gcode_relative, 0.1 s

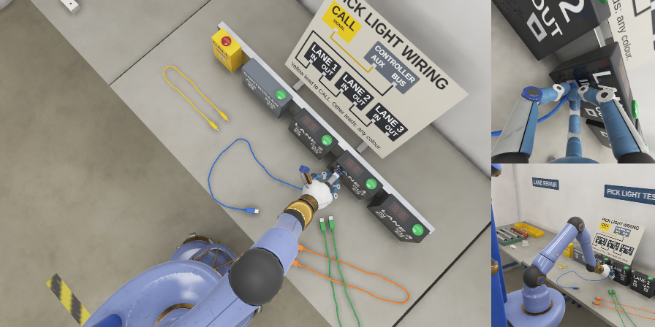R 684 14 62, 84 0 -55, 28 -86 43, 3, tips 0 -13 145, -1 0 137, -11 10 145. Base. Camera 390 88 1143, 11 13 -98, 72 -69 -1

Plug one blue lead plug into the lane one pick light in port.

G91 G1 X-0.9 Y-0.1 Z1.6 A0.0 B0.0 C0.0 S2.6
M100 (thumb) 0.0 -5.6 2.6
M100 (index) 3.0 2.0 1.6
M100 (middle) -6.6 5.1 4.1
M100 (base) -0.3 0.0 0.0
